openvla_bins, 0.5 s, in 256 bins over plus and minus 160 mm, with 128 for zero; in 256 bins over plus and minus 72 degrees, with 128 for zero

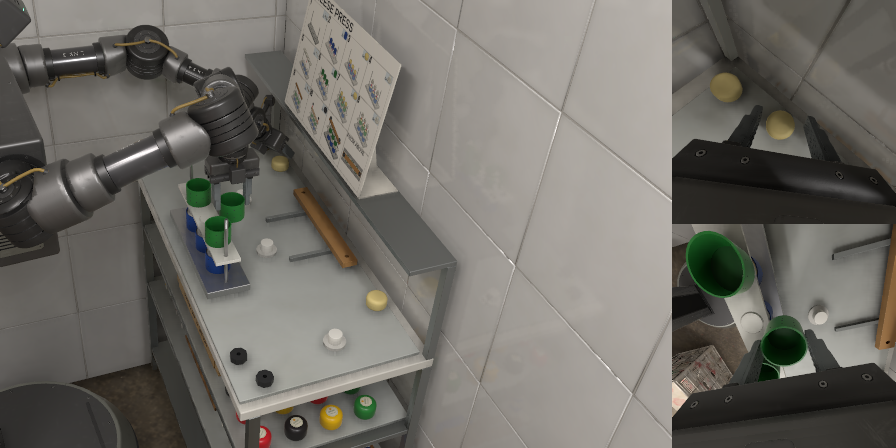R -234 -51 1782, -9 79 61, 91 -19 37, 57. L -151 -203 2138, 33 27 90, 81 41 -42, 59. Base. Camera 1219, 9 -79 -60

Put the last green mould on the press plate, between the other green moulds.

92 127 127 128 128 128 124 128 128 128 128 128 128 137 128 128 128
